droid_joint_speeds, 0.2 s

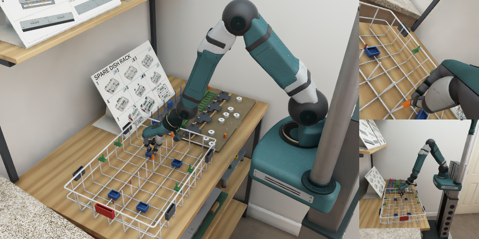R joints -22 36 127 -22 -1, 513 203 111, 5 1 -100, 92 40 5, 0, tips 13 44 124, 17 53 126, 7 44 70. Torso joints 751. Base. Camera -190 963 998, 49 -65 -58, -79 -61 0

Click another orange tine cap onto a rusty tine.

[0.00, -0.03, -0.11, 0.33, -0.01, 1.00, -0.005, -0.078, 0.018, -0.011, 0.067, 0.015, 0.000, 0.001, 0.015, 0.000, 0.000, 0.000, 0.00]
